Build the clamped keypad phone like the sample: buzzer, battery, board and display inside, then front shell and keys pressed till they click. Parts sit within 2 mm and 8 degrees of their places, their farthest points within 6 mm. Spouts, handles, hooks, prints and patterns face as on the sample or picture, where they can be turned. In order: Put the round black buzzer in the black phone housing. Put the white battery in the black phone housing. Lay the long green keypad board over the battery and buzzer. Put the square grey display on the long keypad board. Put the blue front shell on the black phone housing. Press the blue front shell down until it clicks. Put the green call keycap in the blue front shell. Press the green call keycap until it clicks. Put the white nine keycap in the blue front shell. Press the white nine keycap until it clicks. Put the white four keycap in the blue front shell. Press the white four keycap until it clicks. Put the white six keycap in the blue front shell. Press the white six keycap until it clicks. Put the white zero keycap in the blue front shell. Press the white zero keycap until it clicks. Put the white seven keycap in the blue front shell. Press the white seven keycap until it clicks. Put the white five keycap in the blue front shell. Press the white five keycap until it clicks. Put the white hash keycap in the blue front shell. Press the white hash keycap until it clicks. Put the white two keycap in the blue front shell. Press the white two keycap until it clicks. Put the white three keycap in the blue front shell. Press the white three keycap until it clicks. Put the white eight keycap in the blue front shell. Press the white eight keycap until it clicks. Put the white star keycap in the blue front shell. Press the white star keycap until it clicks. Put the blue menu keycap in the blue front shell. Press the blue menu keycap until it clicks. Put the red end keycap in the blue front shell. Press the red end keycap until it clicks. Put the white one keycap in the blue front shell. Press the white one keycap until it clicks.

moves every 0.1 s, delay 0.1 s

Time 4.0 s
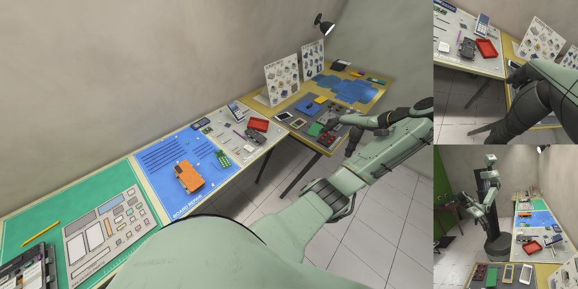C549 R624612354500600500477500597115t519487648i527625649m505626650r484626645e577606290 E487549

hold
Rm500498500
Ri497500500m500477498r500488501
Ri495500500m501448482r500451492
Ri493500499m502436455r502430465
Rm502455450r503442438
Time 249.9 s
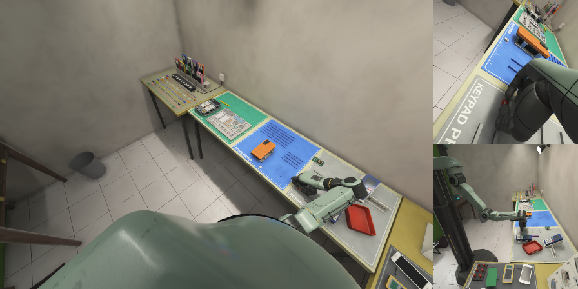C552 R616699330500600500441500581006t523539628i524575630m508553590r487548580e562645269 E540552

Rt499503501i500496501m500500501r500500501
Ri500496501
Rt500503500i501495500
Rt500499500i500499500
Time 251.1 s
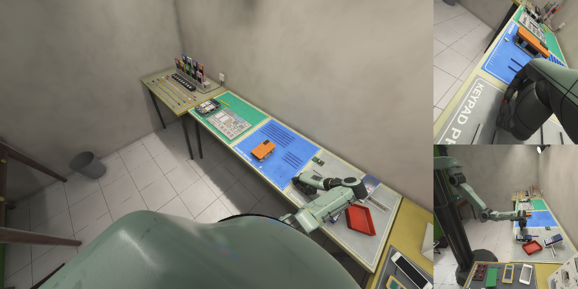C552 R616698330500600500441500581001t523541628i525570630m508552582r487549573e562645269 E540552

R502492498500508500500
R504491496500513500500m500500496r500501497
R506491494500516500500
R507493493500517500500
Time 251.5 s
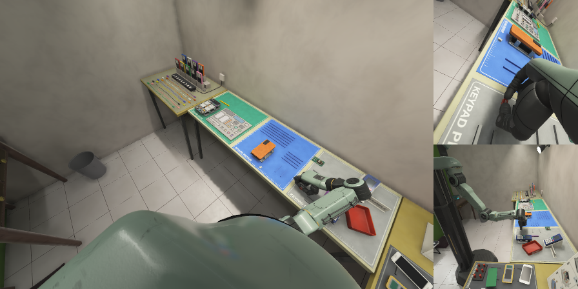C552 R617695328500600500454500589001t523541628i525570630m508552578r487550570e559648266 E540552

R507495493500518500500m500502499r500501498
R507497493500518500500
R506498493500518500500
R506498493500518500500
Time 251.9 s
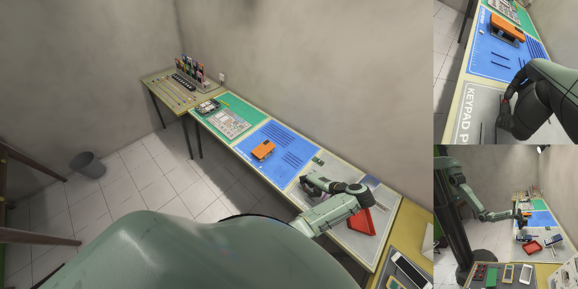C552 R621693325500600500480500598002t523541628i525570630m508554576r487551568e554652262 E540552

R507498494500518500500
R507497494500518499500
R506498493500518499500
R507498493500519500500
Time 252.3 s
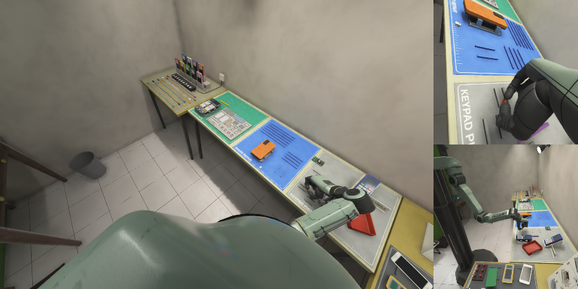C552 R624691323500600500508500600002t523541628i525570630m508554576r487551567e549655259 E540552

R507498494500519500500
R506498494500518500500
R506498494500517500500
R507497494500518499500
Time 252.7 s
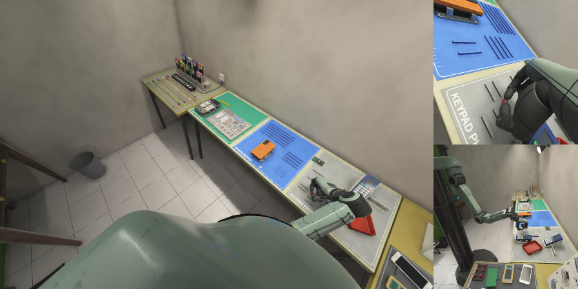C552 R627691320500600500536500593002t523541628i525570630m508554576r487551567e544657257 E540552

R506498493499518499500
R506498493500518500500
R507497494500518500500
R507498493499518500500
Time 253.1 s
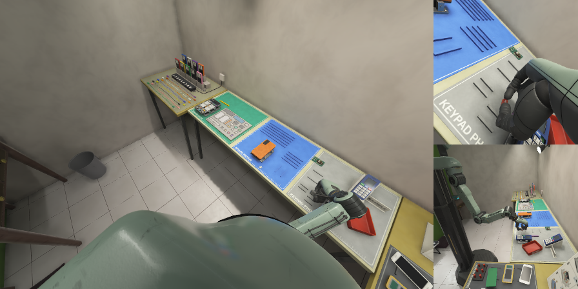C552 R630689317500600500560500580002t523541628i525570630m508554576r487551567e541659256 E540552

R507498494500518499500
R506498494500518499500
R506498493499518500500
R507497494500518500500
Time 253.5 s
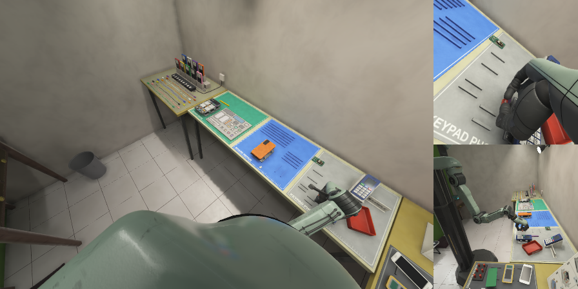C552 R633688314500600500580500560002t523541628i525570630m508554576r487551567e538660257 E540552

R507497494500518500500
R506498494500518500500
R506498493499518500500
R506498493499518500500
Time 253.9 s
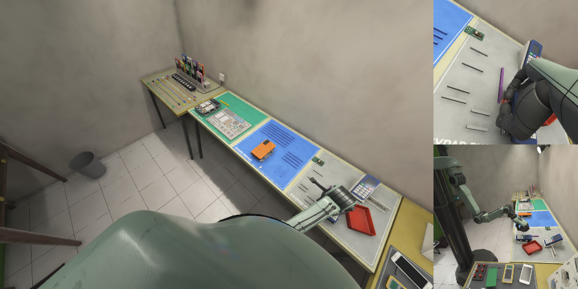C552 R636687311500600501594500535002t523541628i525570630m508554576r487551567e538659258 E540552

R507498494500518499500
R507498494500518499500
R507497494499518500500
R507497494499518500500
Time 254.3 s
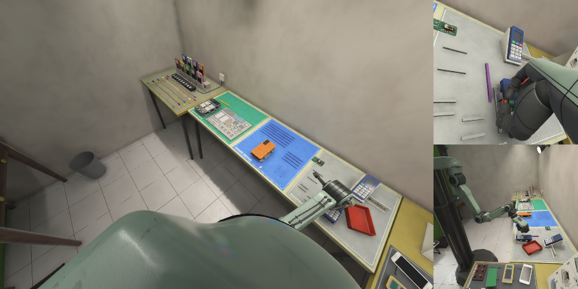C552 R639687308500600501600500508002t523541628i525570630m508554576r487551567e540659260 E540552

R506498494500517500500
R503499496500511500500
hold
hold
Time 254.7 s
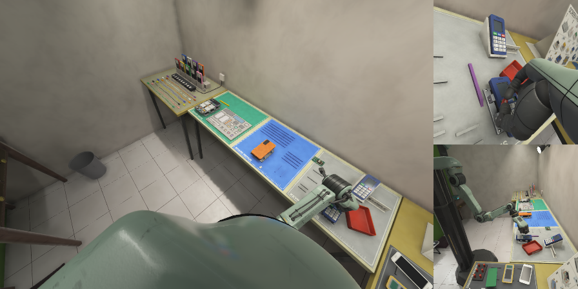C552 R641686306500600501599500487002t523541628i525570630m508554576r487551567e541658262 E540552

R503499497499507500500
R506499495499515500500
R507498494500518500500
R507498494500518500500
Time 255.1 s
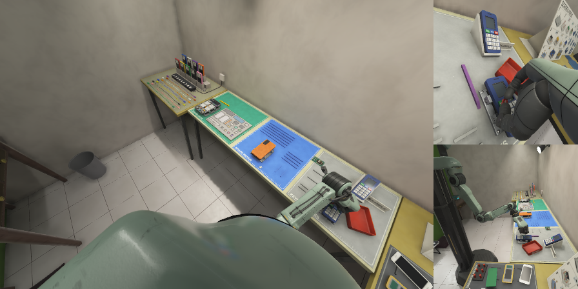C552 R642685304500600500596500473002t523541628i525570630m508554576r487551567e544656265 E540552

R506498493500518500500
R507498493500519500500
R507498494500519500500
R507498494500518500500
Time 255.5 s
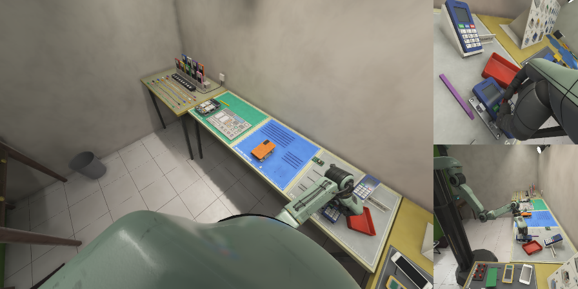C552 R646684301500600501585500447002t523541628i525570630m508554576r487551567e549652269 E540552

R506501494499518500500
R506504494499518501500
R506506494500516500500
R506508494500514500500
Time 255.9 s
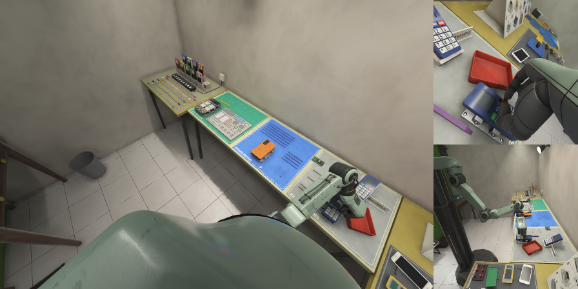C552 R648685299500600500567500426002t523541628i525570630m508554576r487551567e555648273 E540552

R504507496500510500500
R502505498500506500500
hold
R500501500
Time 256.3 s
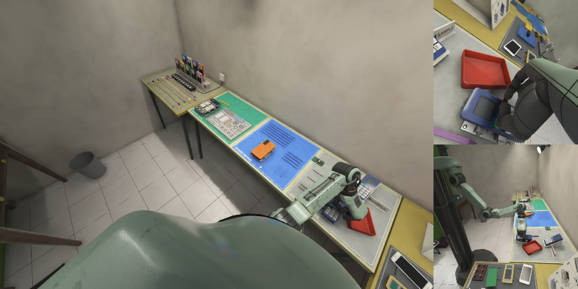C552 R650688297500600500556500417002t523541628i525570630m508554576r487551567e558646274 E540552

hold
hold
R499502500502500497500
R498503500504500495500
R498504500
